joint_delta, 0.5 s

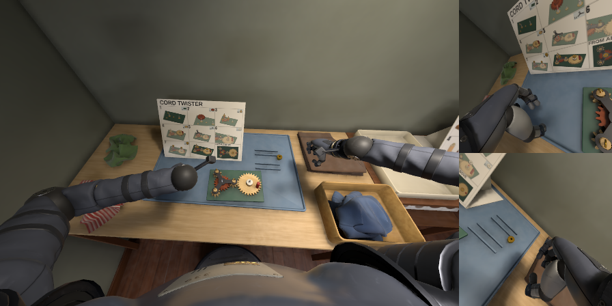R joints 93 85 -121 113 45 -36 54, 469 -409 144, 0 0 -100, 100 0 0, 18, tips 17 24 106, 17 70 108, 6 43 74, -10 40 66, -21 39 60. L joints 52 35 -85 121 21 -106 112, 438 134 115, 0 -1 -100, -84 -54 1, 38, tips 15 -20 125, 23 -73 126, 6 -73 125, -10 -40 66, -21 -39 59. Torso joints 787. Camera 124 -9 690, 60 -7 -79, -12 -99 0

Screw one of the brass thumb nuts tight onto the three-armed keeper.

R501500500500501500499501t500500500i500500499m500500500r500500499l500500500 L444635599469571460650499t500499500i500500500m500500501r500500500l500500501
